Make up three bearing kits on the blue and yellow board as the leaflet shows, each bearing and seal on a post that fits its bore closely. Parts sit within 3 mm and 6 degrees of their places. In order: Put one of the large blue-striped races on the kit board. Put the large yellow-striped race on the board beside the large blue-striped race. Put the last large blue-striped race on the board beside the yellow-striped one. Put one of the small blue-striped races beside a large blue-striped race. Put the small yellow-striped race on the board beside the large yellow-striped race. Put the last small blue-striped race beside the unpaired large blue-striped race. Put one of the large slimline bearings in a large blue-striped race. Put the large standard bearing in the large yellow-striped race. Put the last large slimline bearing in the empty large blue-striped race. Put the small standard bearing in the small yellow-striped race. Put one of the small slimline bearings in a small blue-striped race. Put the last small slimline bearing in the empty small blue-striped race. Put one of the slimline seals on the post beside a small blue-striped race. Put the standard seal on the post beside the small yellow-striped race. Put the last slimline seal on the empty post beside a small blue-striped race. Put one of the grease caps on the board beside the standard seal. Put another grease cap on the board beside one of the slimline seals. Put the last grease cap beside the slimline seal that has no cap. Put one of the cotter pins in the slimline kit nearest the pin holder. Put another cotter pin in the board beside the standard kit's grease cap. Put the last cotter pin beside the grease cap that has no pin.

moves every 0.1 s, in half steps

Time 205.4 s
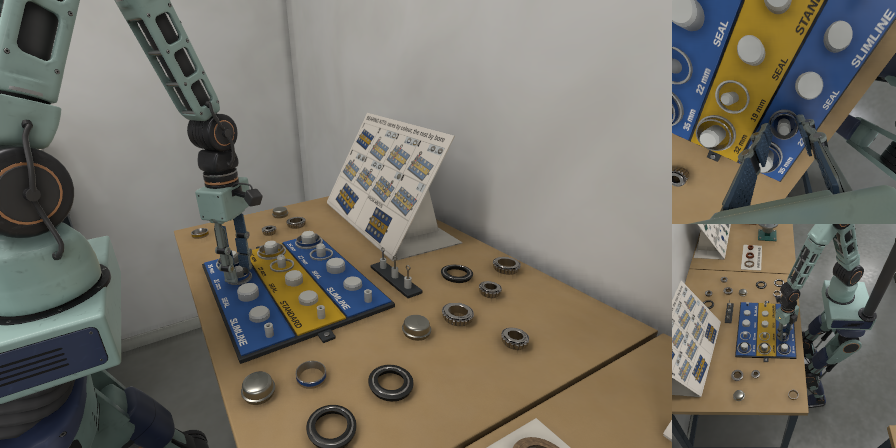C524 R440598428500600500468500405044e417449397

R500506500
R500502500
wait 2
R500502500500500500510
R500502500500500500509
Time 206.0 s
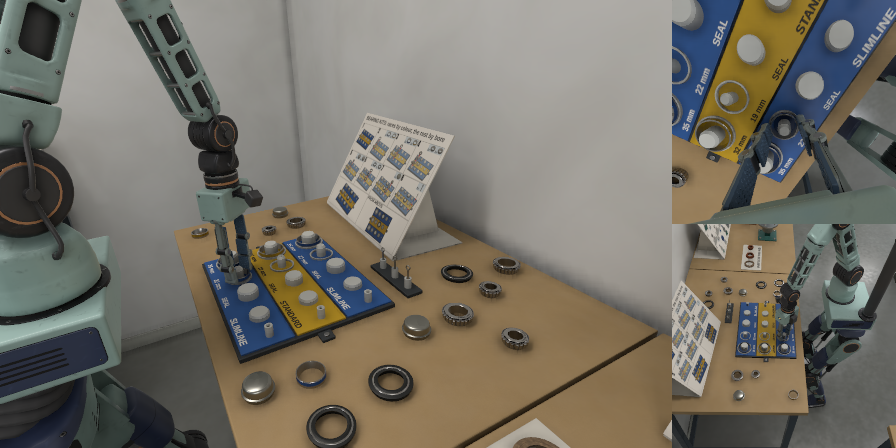C524 R440599428500600500468500405045e417450397

hold
hold
R498490500
R499470502
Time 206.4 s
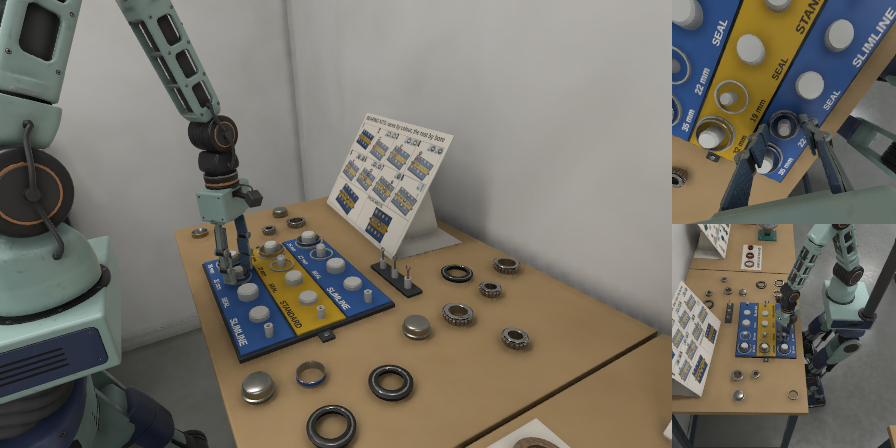C524 R440598428500600500468500405053e417449397

R488456519
R472454546
R457466568500500500505
R449480580
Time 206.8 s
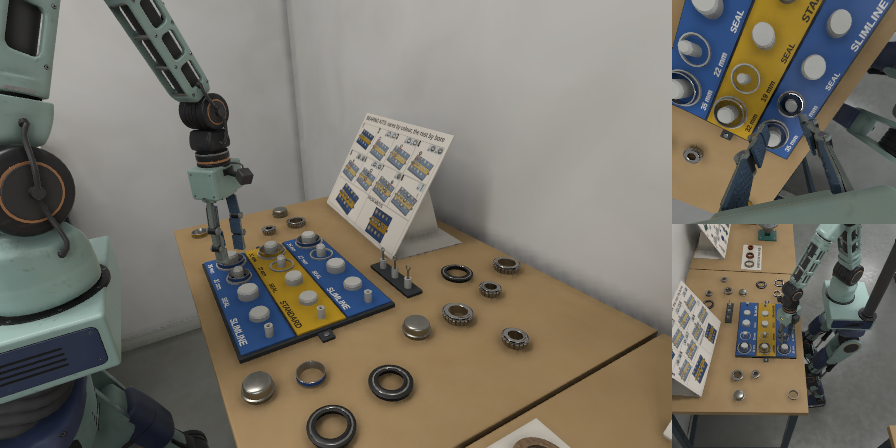C524 R436590435500600500468500405053e410447394

R446492585
R445498587
R444500585
R445500587
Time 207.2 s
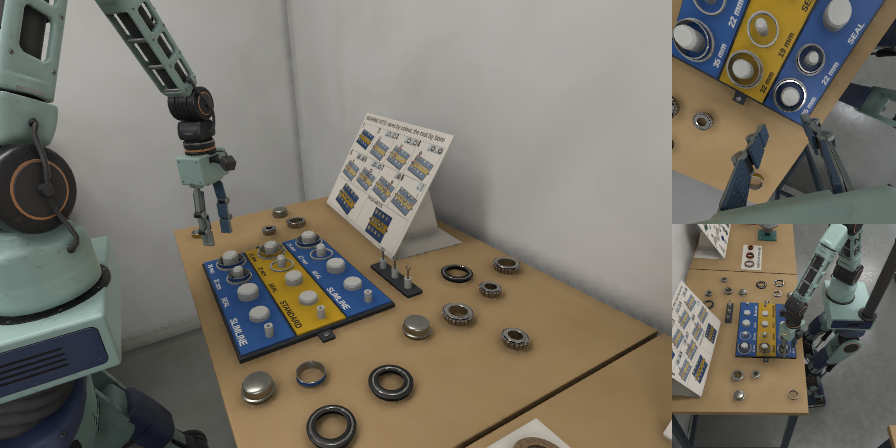C524 R422588456500600500468500405058e406450403

R445500587
R445500587
R444502585
R444504585
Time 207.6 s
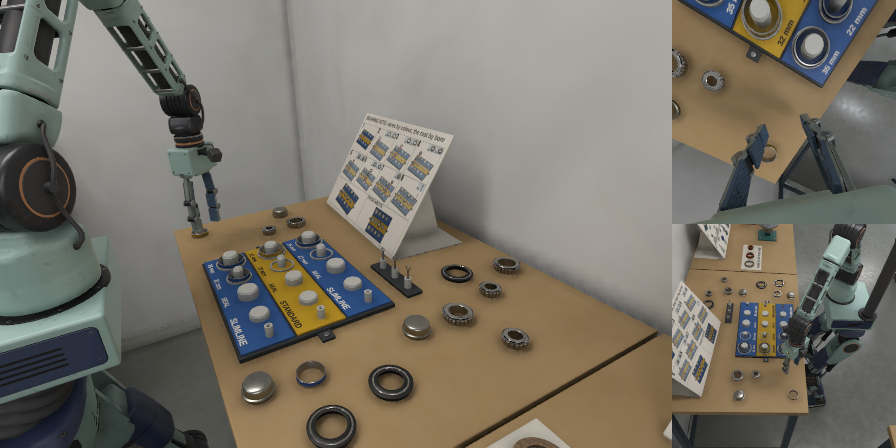C524 R410588475500600500468500405058e401456413

R446510585
R449520580
R458528564
R476534539
